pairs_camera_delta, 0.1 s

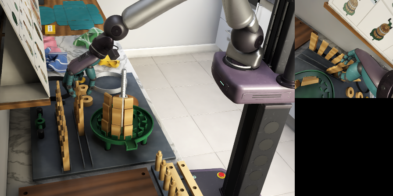R -213 -20 1128, -7 84 54, -96 9 -27, 32, tips 15 23 124, 24 70 125, 6 70 125, -10 40 66, -21 39 59. Base. Camera 791, 7 -84 -54

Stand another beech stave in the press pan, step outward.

position x=+1 y=+4 z=+3 rotation rx=+0.1 ry=-0.1 rz=+0.0 grip=-6 thumb thumb_x=+0 thumb_y=+5 thumb_z=+0 index index_x=+0 index_y=-5 index_z=+0 middle middle_x=+0 middle_y=-4 middle_z=+0 little little_x=+0 little_y=+0 little_z=-1
